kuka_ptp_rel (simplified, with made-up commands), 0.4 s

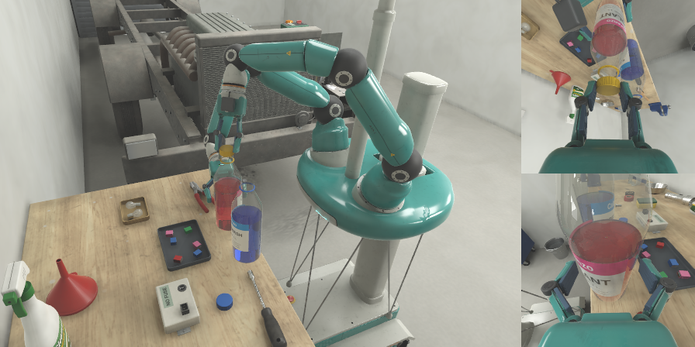R joints 3 49 105 76 53 29, 524 18 92, 13 94 -32, 99 -13 0, 96. L joints -40 41 71 -43 86 102, 523 21 272, 26 38 -89, -82 57 0, 38. Torso joints 581. Camera 787 841 759, -34 -76 -56, -92 39 3

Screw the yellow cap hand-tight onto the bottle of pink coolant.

R: PTP_REL {A1 -1.83, A2 1.29, A3 -0.65, A4 2.00, A5 -0.91, A6 -0.57}
L: PTP_REL {A1 0.14, A2 0.15, A3 1.29, A4 -0.12, A5 -1.14, A6 0.88}
L: GRIP(30.0)
